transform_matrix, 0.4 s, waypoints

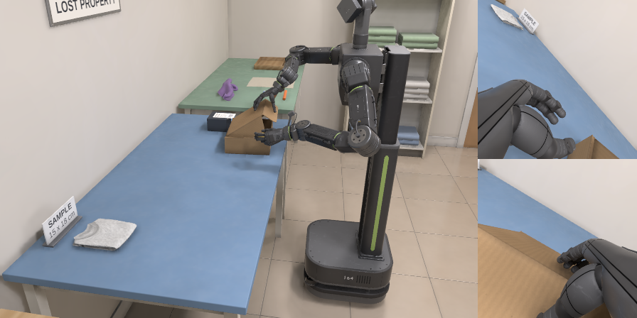R 467 -12 182, 6 30 -95, 99 8 9, 81, tips 13 -10 104, 17 87 105, 3 88 105, -11 88 102, -24 87 86. L 456 234 155, 73 -66 -19, -63 -75 18, 27, tips 13 -19 105, 20 -59 105, 5 -59 105, -9 -34 55, -18 -33 50. Base. Camera 227 1909 821, 17 -89 -42, -98 -19 -1
right matrix: -0.099 0.993 0.059 0.467 0.952 0.077 0.297 -0.012 0.290 0.085 -0.953 0.182; gripper: 0.081; thumb: 0.013 -0.010 0.104; index: 0.017 0.087 0.105; middle: 0.003 0.088 0.105; ring: -0.011 0.088 0.102; little: -0.024 0.087 0.086
left matrix: 0.264 -0.630 0.730 0.456 0.016 -0.754 -0.657 0.234 0.964 0.185 -0.189 0.155; gripper: 0.027; thumb: 0.013 -0.019 0.105; index: 0.020 -0.059 0.105; middle: 0.005 -0.059 0.105; ring: -0.009 -0.034 0.055; little: -0.018 -0.033 0.050
base: 0.000 0.000 0.000

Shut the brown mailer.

right matrix: -0.117 0.989 0.093 0.464 0.949 0.084 0.304 -0.013 0.292 0.124 -0.948 0.176; thumb: 0.012 -0.009 0.104
left gripper: 0.026; thumb: 0.012 -0.020 0.105; little: -0.017 -0.033 0.049
